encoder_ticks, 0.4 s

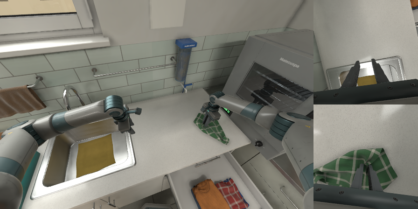R joints 65 36 -87 65 76 -71 -79, 694 -327 924, 0 0 -100, 94 34 0, 16. L joints 53 42 -66 126 53 -94 -1, 529 169 1071, 25 -9 -97, -94 -27 -21, 40. Torso joints 941. Base. Head 3 45. Camera 138 5 1669, 70 4 -71, 5 -100 0
2787,2454,1058,2789,2910,1241,1153,16,2648,2527,1292,3478,2656,983,2031,40,941,0,0,2048,2083,2559

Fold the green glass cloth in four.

2781,2467,1057,2810,2905,1244,1164,7,2649,2527,1292,3478,2656,983,2031,40,941,0,0,2048,2083,2559
